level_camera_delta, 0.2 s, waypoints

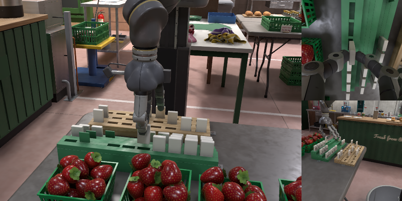R -12 359 704, 0 100 1, 17 -1 99, 8, tips 0 -16 176, 30 111 168, 0 15 178, -30 111 168. Base. Camera 500, 1 38 92, 100 -2 0

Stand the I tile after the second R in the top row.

R501510499499500500492t500503499i500501500m500494498r500500500 B500500500
